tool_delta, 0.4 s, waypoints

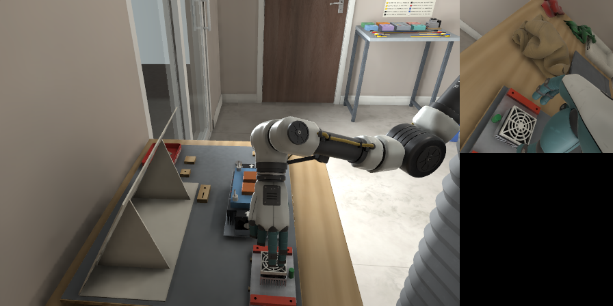R 83 526 494, 0 100 0, -10 0 -100, 71, tips 15 4 124, 24 89 125, 6 90 125, -10 40 66, -21 39 59. Base. Camera 1466, -1 52 85, 100 2 0

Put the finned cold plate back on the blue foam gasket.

R498500575500500501499t500500500m500500500r500500500l500500500 B500500500
